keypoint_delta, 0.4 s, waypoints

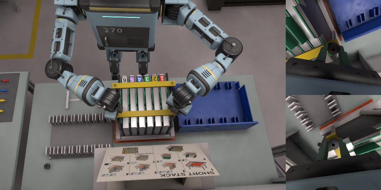R -129 1090 331, 0 100 0, 19 0 98, 29. L 174 1089 346, 0 100 0, 82 0 -57, 31. Base. Camera 2119, 1 93 37, 100 -1 0

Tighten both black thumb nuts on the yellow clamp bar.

R500500500497500485503500515 L499500501507499492492499505 B500500500
